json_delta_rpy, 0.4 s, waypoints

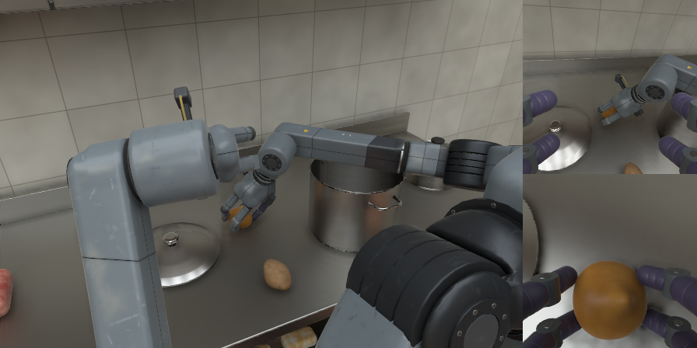R 761 166 30, 41 24 -88, 43 -90 -4, 52, tips 22 -38 176, 22 33 176, -22 38 176, -22 -33 176. L 472 315 393, 84 -33 -44, -30 -94 13, 101, tips 22 63 176, 22 -57 176, -22 -57 176, -22 57 176. Camera -105 462 699, 80 -33 -50, -40 -92 -2

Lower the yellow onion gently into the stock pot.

{"right": {"position": {"x": 0.1, "y": 0.5, "z": 14.9}, "rotation": {"roll": -0.4, "pitch": 0.2, "yaw": 0.1}, "grip": 0.21, "thumb": {"thumb_x": 0.0, "thumb_y": 16.5, "thumb_z": -4.3}, "index": {"index_x": 0.0, "index_y": -21.3, "index_z": -6.1}, "middle": {"middle_x": 0.0, "middle_y": -22.4, "middle_z": -5.1}, "ring": {"ring_x": 0.0, "ring_y": 20.9, "ring_z": -6.1}}, "left": {"position": {"x": 4.0, "y": -0.3, "z": -1.5}, "rotation": {"roll": 0.2, "pitch": -0.5, "yaw": 0.0}, "grip": 0.56, "thumb": {"thumb_x": 0.0, "thumb_y": -7.1, "thumb_z": 0.0}, "index": {"index_x": 0.0, "index_y": 7.8, "index_z": -0.5}, "middle": {"middle_x": 0.0, "middle_y": 7.8, "middle_z": -0.5}, "ring": {"ring_x": 0.0, "ring_y": -7.8, "ring_z": -0.5}}}
